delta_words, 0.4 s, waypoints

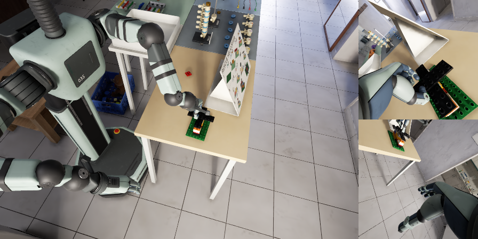R -175 756 231, 0 100 0, 99 0 17, 81, tips 13 -10 103, 18 89 104, 3 90 105, -11 90 102. L 115 815 607, 14 98 -11, -33 -6 -94, 11, tips 14 -22 90, 15 -55 91, 5 -37 62, -8 -34 55. Base. Camera 908, 2 82 57, 100 -3 0

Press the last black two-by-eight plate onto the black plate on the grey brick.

R right 0 tipaway 0 L right 15 down 1 near 8 tipaway 7 tipleft 7 close 1t501501500i500502500m500500500r500500500
